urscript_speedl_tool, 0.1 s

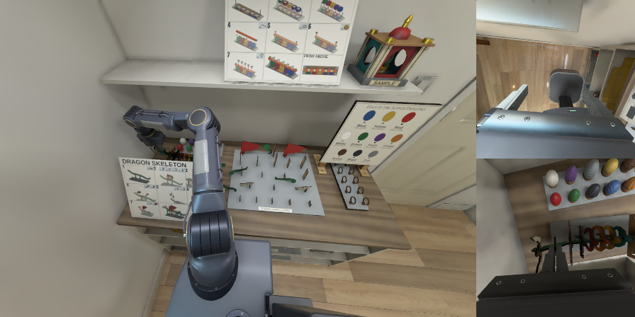R -403 597 579, 3 98 17, 98 0 -18, 3. L -449 438 -223, 0 100 0, 7 0 100, 110. Base. Head -86 49. Camera 761, 0 76 65, 100 0 0

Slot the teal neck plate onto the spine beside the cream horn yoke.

speedl(in_tool([-0.003, 0.001, 0.013, 0.00, 0.00, 0.00]), a=5) # right
rq_move(255) # right
speedl(in_tool([0.000, 0.000, 0.000, 0.00, 0.00, 0.00]), a=5) # left
rq_move(0) # left
set_base([0.000, 0.000, 0.00])
set_head([0.00, 0.00])
